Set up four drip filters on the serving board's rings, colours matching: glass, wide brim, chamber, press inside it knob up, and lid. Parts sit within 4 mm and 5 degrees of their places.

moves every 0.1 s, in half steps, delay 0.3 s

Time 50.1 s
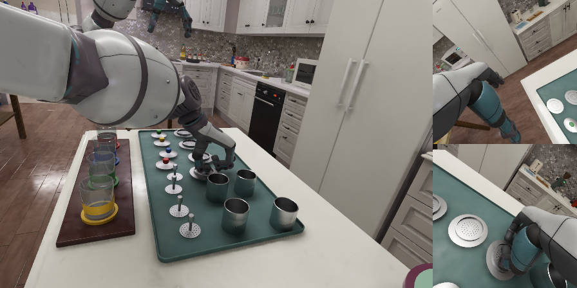C523 R509583399500600500594500535004t524541633i526576636m509554593e435498290 L455490498501600500408500461119t522514652i530370654m506370654e355514524

Rt500503501i501495500
Ri500495500
Rt500503500i500496500
Rt500504500i499500500
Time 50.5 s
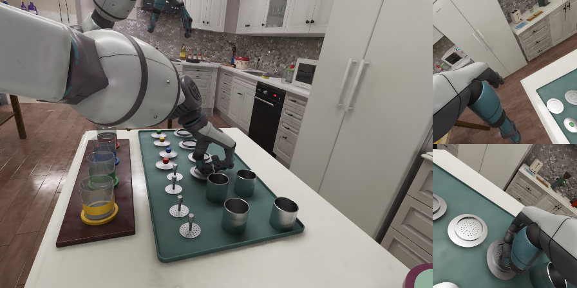C523 R509583399500600500594500535000t524546633i527570636m509554593e435498290 L455490498501600500408500461119t522514652i530370654m506370654e355514524

Rt500501499i500499499
Rt501503498i501496498m500500498
Rt501505497i501492496m500499496
Rt501507496
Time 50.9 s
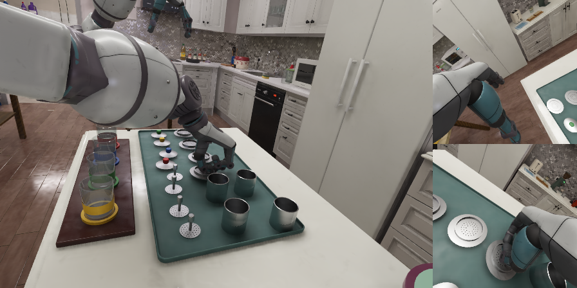C523 R509583399500600500594500535000t524548634i527567636m509554593e435498289 L455490498501600500408500461119t522514652i530370654m506370654e355514524

Ri501492496m500500496
Rm500500496
Rm500500496
Rm500500496
